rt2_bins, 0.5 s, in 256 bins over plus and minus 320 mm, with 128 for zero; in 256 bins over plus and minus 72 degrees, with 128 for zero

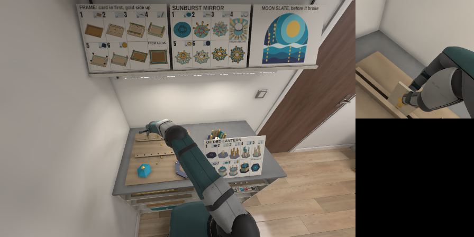R 677 437 916, -7 23 -97, 96 27 0, 0, tips 15 41 125, 16 56 126, 6 44 68. Base. Camera 24 174 1706, 74 1 -68, 1 -100 0

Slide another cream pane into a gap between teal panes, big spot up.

0 128 120 154 128 130 125 255 128 128 128 128 128 128 128 128 128 128 128 128
